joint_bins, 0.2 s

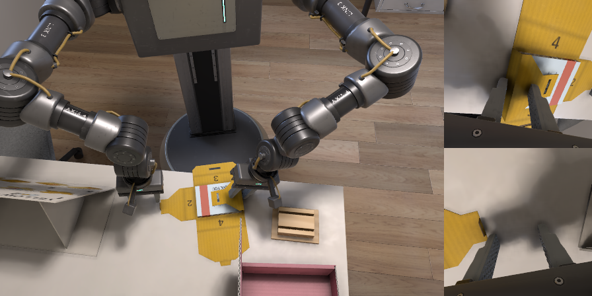R joints 101 18 -121 103 -67 3 -8, 500 -190 16, 0 -11 -99, 1 -99 11, 53. L joints 91 25 -107 100 -49 4 -13, 520 65 27, 1 -43 -90, 2 -90 43, 29. Torso joints 670. Base. Camera 902 29 905, -52 0 -86, 10 99 -5

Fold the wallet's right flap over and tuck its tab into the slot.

129 129 129 129 128 128 128 127 128 128 128 128 128 128 128 67 128 128 128 128
